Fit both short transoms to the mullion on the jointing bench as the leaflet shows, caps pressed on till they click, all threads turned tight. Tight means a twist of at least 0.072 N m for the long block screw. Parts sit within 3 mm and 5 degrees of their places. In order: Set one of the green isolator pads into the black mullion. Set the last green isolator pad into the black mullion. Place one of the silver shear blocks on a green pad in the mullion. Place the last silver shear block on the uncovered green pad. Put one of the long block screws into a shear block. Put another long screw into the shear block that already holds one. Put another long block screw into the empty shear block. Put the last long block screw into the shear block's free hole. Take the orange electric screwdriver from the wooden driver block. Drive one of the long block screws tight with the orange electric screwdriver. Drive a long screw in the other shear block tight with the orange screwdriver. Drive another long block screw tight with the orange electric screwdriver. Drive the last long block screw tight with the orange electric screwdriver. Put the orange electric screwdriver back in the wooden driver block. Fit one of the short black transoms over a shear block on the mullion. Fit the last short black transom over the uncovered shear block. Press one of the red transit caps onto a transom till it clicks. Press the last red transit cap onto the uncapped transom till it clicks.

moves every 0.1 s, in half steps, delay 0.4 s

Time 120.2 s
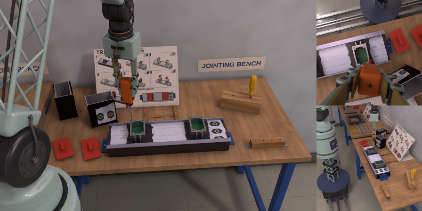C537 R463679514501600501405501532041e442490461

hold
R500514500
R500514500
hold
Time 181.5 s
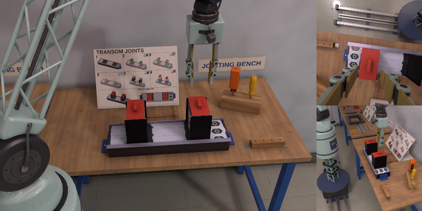C537 R536662506500600500400500495061e477495446

done
